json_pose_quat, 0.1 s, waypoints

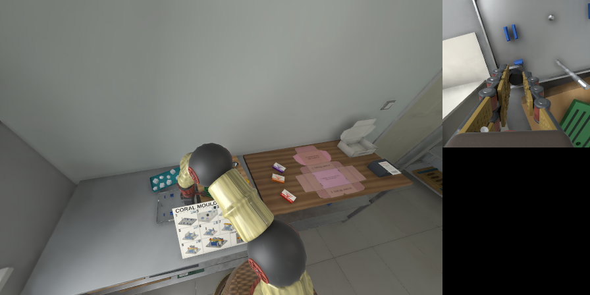R 498 313 912, -1 -1 -100, 100 -9 -1, 19. Base. Camera 60 187 1834, 71 -8 -69, -10 -99 0
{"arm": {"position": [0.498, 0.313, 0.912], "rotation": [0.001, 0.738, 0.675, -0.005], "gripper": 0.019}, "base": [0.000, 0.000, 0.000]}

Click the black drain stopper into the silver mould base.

{"arm": {"position": [0.498, 0.313, 0.906], "rotation": [-0.002, 0.740, 0.673, -0.005], "gripper": 0.009}}
